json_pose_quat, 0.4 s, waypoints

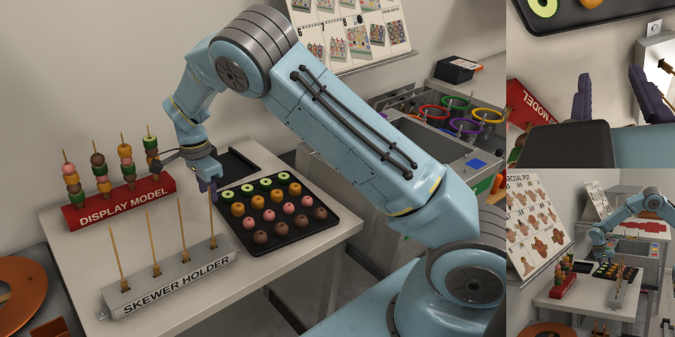R 580 142 95, -16 -5 -99, -99 4 16, 41. Base. Camera -94 481 669, 67 -47 -57, -57 -82 0
{"arm": {"position": [0.580, 0.142, 0.095], "rotation": [0.075, 0.691, -0.718, -0.036], "gripper": 0.041}, "base": [0.000, 0.000, 0.000]}

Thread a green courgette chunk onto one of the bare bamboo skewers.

{"arm": {"position": [0.599, 0.122, 0.084], "rotation": [0.009, 0.867, -0.478, -0.137]}}
